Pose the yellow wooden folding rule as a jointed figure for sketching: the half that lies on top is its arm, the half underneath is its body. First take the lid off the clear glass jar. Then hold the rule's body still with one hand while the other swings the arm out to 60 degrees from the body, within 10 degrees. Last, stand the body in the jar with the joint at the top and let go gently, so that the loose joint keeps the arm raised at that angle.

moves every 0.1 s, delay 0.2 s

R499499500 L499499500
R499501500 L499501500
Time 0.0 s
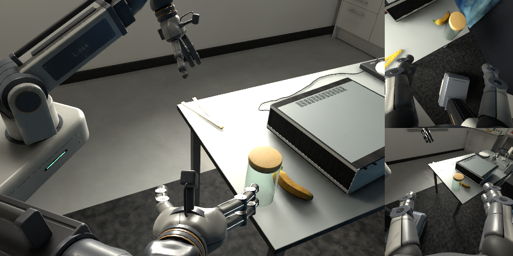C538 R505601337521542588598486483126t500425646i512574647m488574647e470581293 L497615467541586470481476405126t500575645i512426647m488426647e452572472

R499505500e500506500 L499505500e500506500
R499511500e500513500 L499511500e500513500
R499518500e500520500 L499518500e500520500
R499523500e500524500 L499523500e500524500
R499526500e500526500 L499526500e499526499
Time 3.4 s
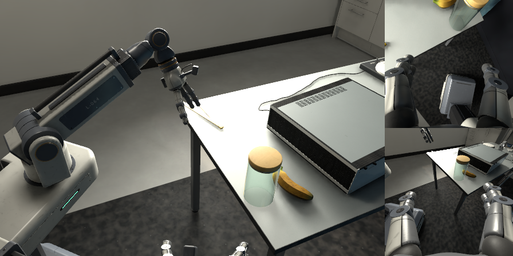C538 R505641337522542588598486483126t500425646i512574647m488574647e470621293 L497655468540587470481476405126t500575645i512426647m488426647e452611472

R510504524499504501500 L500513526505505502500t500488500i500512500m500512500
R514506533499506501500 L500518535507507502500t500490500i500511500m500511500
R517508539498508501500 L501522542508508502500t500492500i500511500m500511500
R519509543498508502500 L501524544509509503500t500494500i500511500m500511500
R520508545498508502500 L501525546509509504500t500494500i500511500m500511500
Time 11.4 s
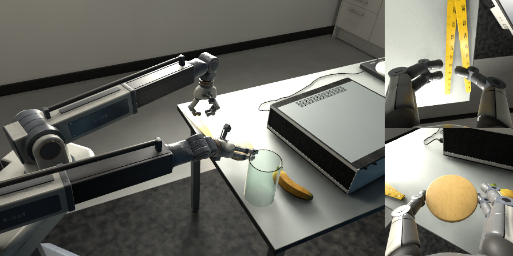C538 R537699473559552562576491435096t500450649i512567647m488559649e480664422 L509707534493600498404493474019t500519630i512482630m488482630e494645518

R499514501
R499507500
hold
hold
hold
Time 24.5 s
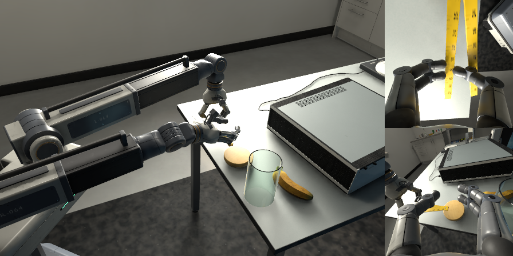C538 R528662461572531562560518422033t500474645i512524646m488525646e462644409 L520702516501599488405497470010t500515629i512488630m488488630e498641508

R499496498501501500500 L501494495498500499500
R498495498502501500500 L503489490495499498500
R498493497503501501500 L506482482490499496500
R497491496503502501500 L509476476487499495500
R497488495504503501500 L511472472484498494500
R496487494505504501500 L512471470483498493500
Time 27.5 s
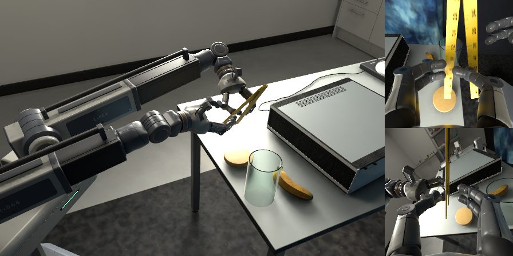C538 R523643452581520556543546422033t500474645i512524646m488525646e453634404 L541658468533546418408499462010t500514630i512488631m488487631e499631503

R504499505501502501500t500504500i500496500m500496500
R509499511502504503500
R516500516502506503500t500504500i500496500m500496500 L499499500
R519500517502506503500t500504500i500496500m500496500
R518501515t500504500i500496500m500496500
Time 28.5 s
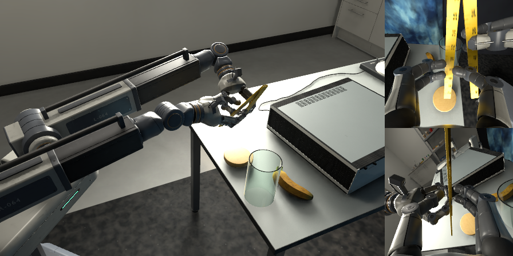C538 R534644460584522550534551421016t500483645i512516646m488517646e462634416 L541658468533547418408499462010t500514630i512488631m488487631e499631503

Rt500504500i500496500m500496500
Rt500504500i500496500m500496500
Rt500504500i500496500m500496500
Rt500504500i500496500m500496500
Rt500504500i500495500m500496500
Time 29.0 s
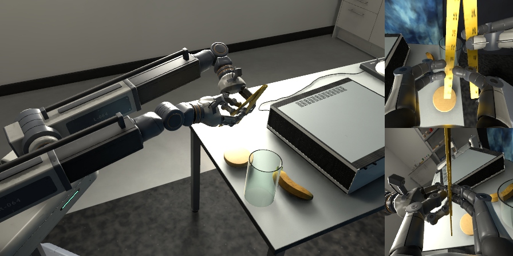C538 R533644460584522550534551421004t500489645i512510646m488511646e462634415 L541658468533547418408499462010t500514630i512488631m488487631e499631503

Rt500501500i500499500m500499500
Rt500505497i500496498m500497498
Rt500509495i500493496m500493496
Rt500512494i500490496m500491496
Ri500491496
hold
R497497498499499502500
R495496496498497504500
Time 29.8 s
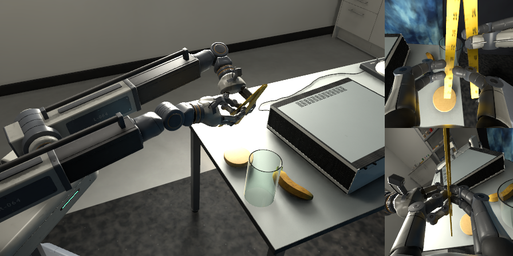C538 R533644460584522550534551421000t500492645i512508646m488508646e462634415 L541658468533546418408499462010t500514630i512488631m488487631e499631503

R492494493497495507500
R489493491496494510500
R487491489495492513500
R487489489494491514500
R487488488494491515500
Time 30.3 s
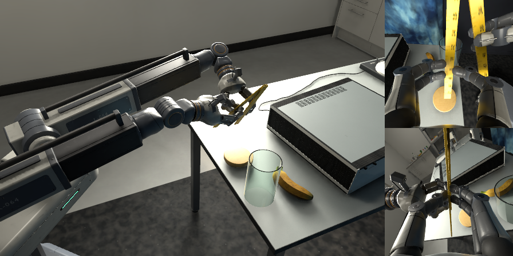C538 R529643457575537555533551421000t500492645i512508646m488508646e463625410 L541658468533546418408499462010t500514630i512488631m488487631e499631503

R488487488494491515500
R489486487495490515500
R490486488495490514500
R492485488494491514500
R493485488494491514500
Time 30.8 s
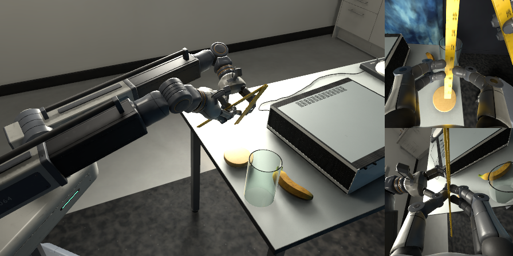C538 R523638452555558561534551421000t500492645i512508646m488508646e470608403 L541658468533546418408499462010t500514630i512487631m488487631e499631503

R494486489495492513500
R495487491496493511500
R497491493497495508500
R498493495498497505500
hold
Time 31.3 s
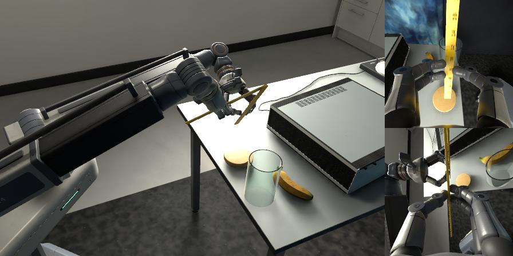C538 R520632446530574561534551421000t500492645i512508646m488508646e480596400 L541658468533546418408499462010t500514630i512487631m488487631e499631503

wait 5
R499499499
hold
hold
hold
Lt500498499i500503499m500502499
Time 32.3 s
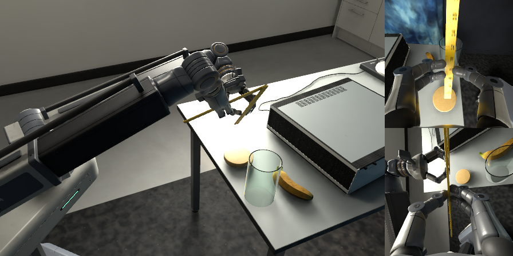C538 R520631446528575560534551421000t500492645i512508646m488508646e481595399 L541658468533547418408499462010t500515630i512488631m488488631e499631503

Lt500500499i500501500m500501500
Lt500502500i500498500m500498500
Lt500503500i500497500m500497500
Lt500504500i500495500m500495500
Lt500508501i500491500m500491500
Lt500506500
hold
Li500498499m500498499
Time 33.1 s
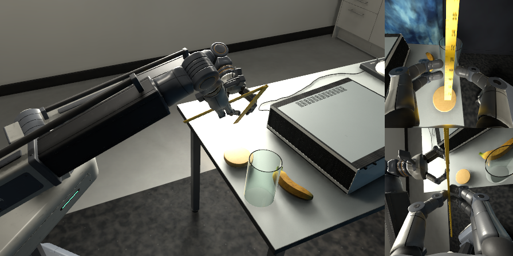C538 R520631446528575560534551421000t500492645i512508646m488508646e481595399 L541658468533546418408499462025t500522630i512480631m488480631e499631503

Li500500499
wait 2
L498497502
L496494507
R498497496499499499500 L494490513
R497493491499499497500 L492487518
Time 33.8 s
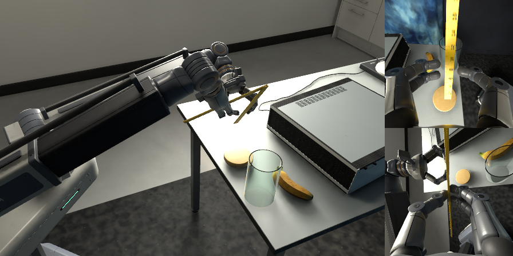C538 R520631446528575560534551421000t500492645i512508646m488508646e481595399 L540657469533547418408499462028t500523629i512478631m488478630e499630504

R497488481498499493500 L492487518
R495484471496499489500 L494489514
R494482463495499486500 L496492508
R493483461494499484500 L498495503
R493487460493498483500
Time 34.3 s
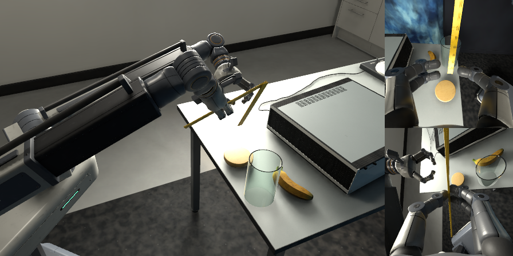C538 R518626435538573557542541419000t500492645i512508646m488508646e474592391 L538652477533546418408499462028t500523629i512478631m488478630e497626511

R493492461493498483500
R494499464493499483500
R494507466493500483500
R494514471493500484500i500490496
R494519477493501487500
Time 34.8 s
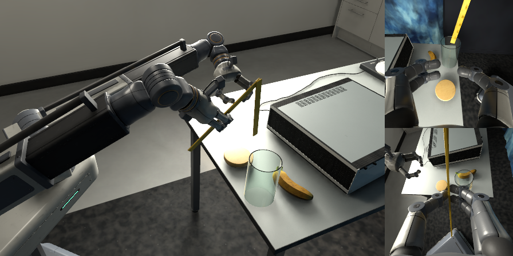C538 R516624416558565550553517417000t500492645i512508646m488508646e460595378 L537652477533546418408499462028t500523629i512478631m488478630e497626512

R495519484494501490500
R497516489496501493500
R498511493498501495500
hold
hold
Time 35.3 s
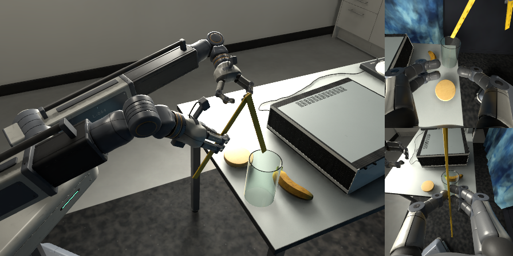C538 R515633407569557543553500415000t500492645i512508646m488508646e451607374 L538652477533546418408499462028t500523629i512478631m488478630e497626512

hold
R499499500
R499500500
R500506500
R501514501500501500500
R502525502500502499500
